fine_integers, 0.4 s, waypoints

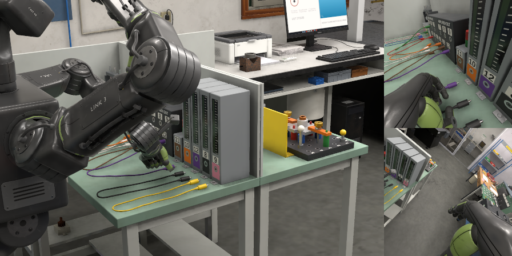R 302 -167 440, 0 0 -100, 100 0 0, 96, tips 15 -12 123, 21 106 124, 4 106 125, -13 107 122, -28 104 102. L 548 235 33, 50 -5 -87, -14 -99 -3, 7, tips 17 -31 106, 18 -63 108, 6 -43 74, -10 -40 66, -21 -39 60. Base. Camera -252 -1227 710, 49 81 -31, 85 -53 -3
30176,-16716,44018,-22215,-22207,16,9600,1496,-1204,12306,2111,10565,12424,395,10633,12532,-1254,10668,12163,-2815,10436,10223,54780,23512,3297,30160,-2201,8120,669,1741,-3132,10597,1812,-6268,10772,599,-4334,7386,-984,-4027,6614,-2101,-3878,5974,0,0,0

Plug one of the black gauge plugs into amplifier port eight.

30195,-16731,44009,-22222,-22211,32,9600,1492,-1200,12307,2113,10562,12425,393,10631,12533,-1256,10666,12164,-2816,10434,10224,57761,23551,863,30060,-2145,8030,693,1749,-3113,10600,1810,-6248,10759,581,-4365,7392,-993,-4053,6562,-2074,-3878,5978,5,0,-3
